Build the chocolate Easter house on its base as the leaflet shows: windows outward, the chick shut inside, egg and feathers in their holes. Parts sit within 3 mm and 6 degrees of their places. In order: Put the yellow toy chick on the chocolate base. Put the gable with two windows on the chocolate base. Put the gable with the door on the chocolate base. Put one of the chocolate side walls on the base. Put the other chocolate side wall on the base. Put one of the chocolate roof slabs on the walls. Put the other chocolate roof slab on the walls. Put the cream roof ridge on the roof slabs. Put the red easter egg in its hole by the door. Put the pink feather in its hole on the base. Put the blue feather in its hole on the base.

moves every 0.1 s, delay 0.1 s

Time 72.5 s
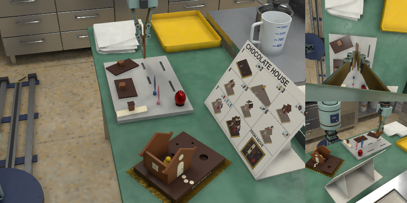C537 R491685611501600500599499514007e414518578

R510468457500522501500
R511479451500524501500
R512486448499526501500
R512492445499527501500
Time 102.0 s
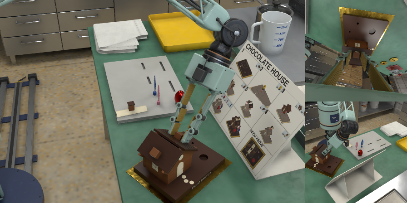C537 R522692469458582460569501428041e457564515

hold
R504491504
R506483509500501499500
R496478518501503496500
R483480525503504493503
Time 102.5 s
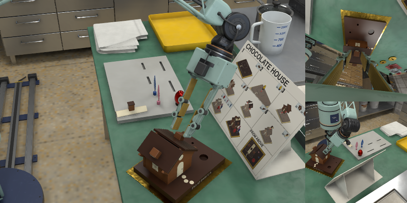C537 R524687472459582461569500427041e456562516

R473488534505506490500
R470498541506508488505
R468505543507509488500
R468507542508509489500
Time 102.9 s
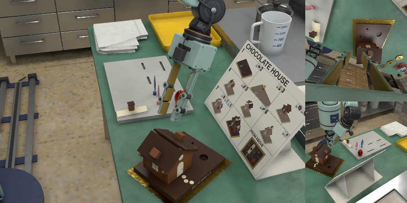C537 R512684487469590468561493421046e444542522

R468510541509509489500
R468512542510509490504
R468512542510510490500
R469513541510510490500
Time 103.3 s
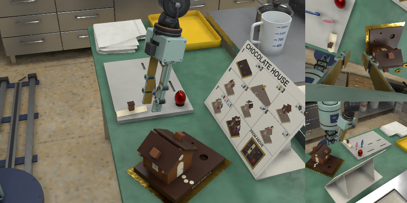C537 R498689506482596480550491414050e431526527

R468513540510509491500
R469515540510509492504
R472516537510509493500
R476516530509507494500
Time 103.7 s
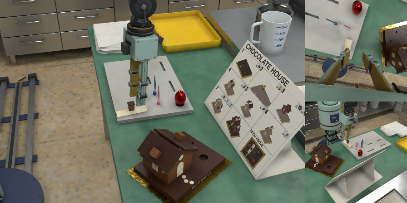C537 R485695524495600492536494407054e421516531

R485515518507504496500
R493514508505502499500
R499510503
R500505501
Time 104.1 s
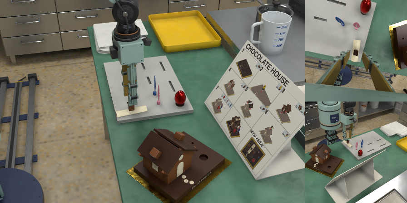C537 R479702531500600499531499405054e420514532

hold
hold
hold
hold
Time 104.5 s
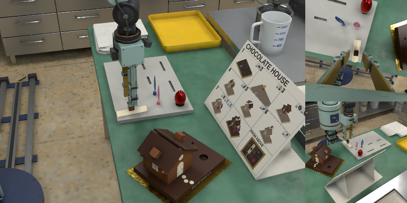C537 R479702531500600500531500405054e421515532

hold
R501510500500500500492
R501519501500500500483
R501522501
R500516500
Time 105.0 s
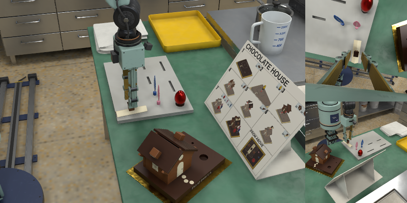C537 R480706531500600500531500405040e424518532

R500509500
hold
hold
R500499500500501499494
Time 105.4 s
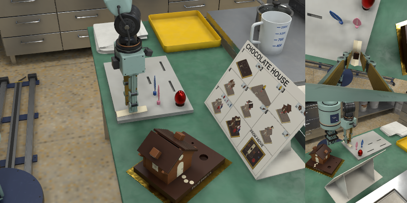C537 R480711531500600500531500405037e427521532

hold
R500500500500500500500
hold
hold
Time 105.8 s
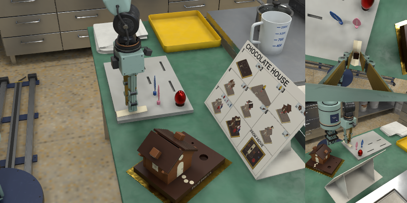C537 R480711531500600500530500405031e427521532

hold
R500500500500500500487
hold
hold
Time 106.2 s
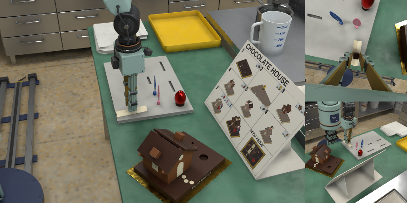C537 R480711531500600500530500405022e427521532

R500500500500500500495
hold
hold
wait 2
R500490499
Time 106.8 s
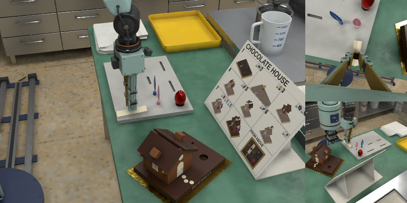C537 R480711531500600500530500405020e427521532

R502480496500502500500
R506471486500506500500
R512468474500511501500
R515469465501515501500
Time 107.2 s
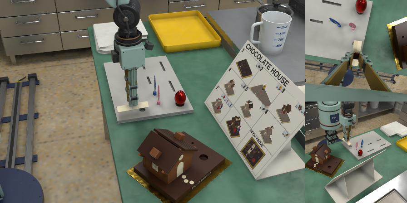C537 R482702527501600500524500403020e422516530

R518472461500517500500
R519475459499518500500
R519476458499518500500
R520478456499518500500
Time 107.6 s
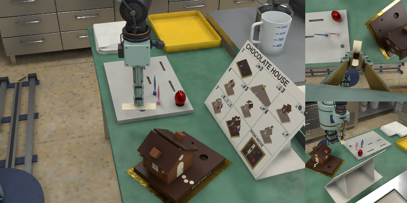C537 R489689510500600501498501400020e417512520

R520480456499519500500
R520481456498519500500
R520481456498519500500
R520482456498519500500
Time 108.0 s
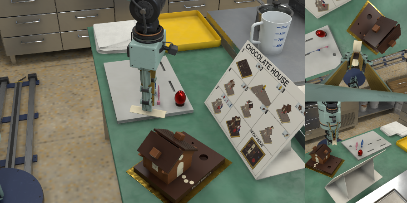C537 R498680490500600501470501405020e415513510

R520484455499520500500
R521486454499520499500
R521489454498519499500
R519498458498518499500
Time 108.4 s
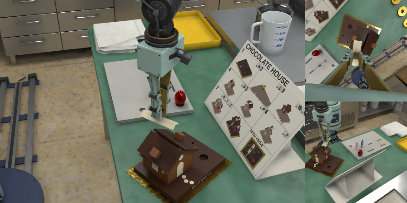C537 R506673470499600502443501418020e417516500

R516507466498515499500
R510512479498509499500
R504513493
R501510499
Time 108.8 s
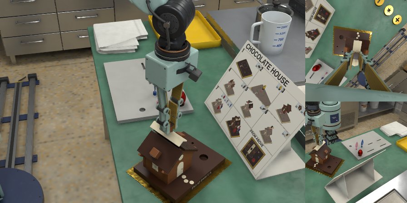C537 R512675458499600501428500430020e421523492

R499506501
R500502501500500500500
hold
R500500500
